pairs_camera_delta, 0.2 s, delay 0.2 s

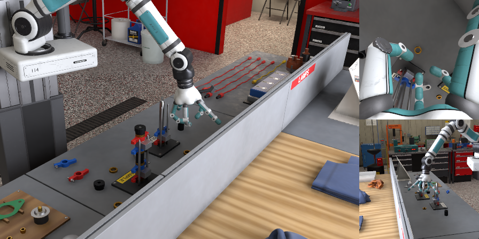R 44 9 1576, 15 89 44, -75 39 -54, 44, tips 0 -31 133, 113 -37 129, 18 25 133, -17 23 133, -113 -36 129. Camera 1670, 5 -89 -44

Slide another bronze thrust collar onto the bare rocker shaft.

position x=-9 y=+71 z=+38 rotation rx=+0.2 ry=-3.4 rz=+10.4 grip=-3 thumb thumb_x=+0 thumb_y=+1 thumb_z=+0 index index_x=-2 index_y=+0 index_z=+1 middle middle_x=-3 middle_y=-3 middle_z=-2 ring ring_x=+1 ring_y=-1 ring_z=-1 little little_x=+0 little_y=-1 little_z=+0
